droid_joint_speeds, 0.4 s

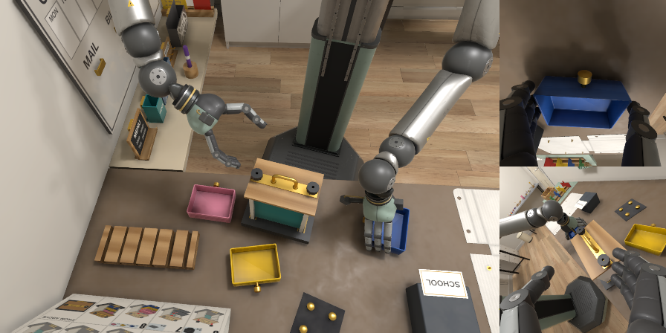R joints 100 49 -146 97 5 34 -173, 522 -152 1060, 4 81 -58, 81 -37 -45, 89, tips 0 -54 145, 23 53 147, 0 53 147, -23 52 147. L joints 15 12 -32 73 1 -90 25, 509 230 816, 0 35 -94, -100 2 0, 126, tips 0 78 143, 23 -78 144, 0 -75 146, -23 -74 146. Torso joints 930. Base. Camera 911 9 1661, -47 -19 -86, -32 95 -3

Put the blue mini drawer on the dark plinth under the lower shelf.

[0.00, 0.00, 0.00, 0.00, 0.00, 0.00, 0.00, 0.29, 0.000, 0.000, 0.000, 0.000, 0.000, 0.000, 0.000, 0.000, 0.000, 0.000, 0.000, 0.000, 0.00, 0.00, 0.00, -0.01, 0.00, 0.01, 0.00, 0.02, 0.000, 0.007, -0.001, 0.000, 0.014, 0.003, 0.000, 0.015, 0.004, 0.000, 0.014, 0.004, 0.000, 0.000, 0.000, 0.000]
